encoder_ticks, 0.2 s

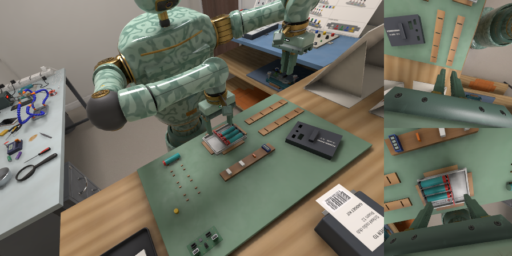R joints 112 14 -96 111 -115 101 -115, 413 -1 73, 0 -1 -100, -1 -100 1, 75. L joints 115 63 -79 121 154 -132 19, 432 280 180, 0 -1 -100, -100 0 0, 14. Torso joints 212. Base. Camera 822 -239 533, -69 23 -68, 48 86 -20
3326,2206,958,3306,737,3202,740,75,3354,2764,1153,3422,3801,541,2263,14,212,0,0,2048

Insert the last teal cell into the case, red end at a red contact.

3338,2316,945,3398,740,3196,722,75,3354,2765,1153,3423,3801,540,2263,14,212,0,0,2048
